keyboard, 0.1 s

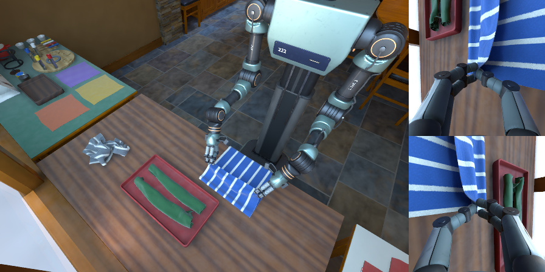R 36 868 522, -7 76 -64, -50 -59 -64, 0, tips 0 -8 144, 12 6 145, -12 9 146. L 241 867 361, -61 76 -22, 50 58 64, 0, tips 0 4 142, 12 -6 144, -12 -6 145. Base. Camera 1724, 0 78 62, 100 0 0

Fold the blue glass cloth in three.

R> d2 f1 w3 L> d3 f2 w3 k1
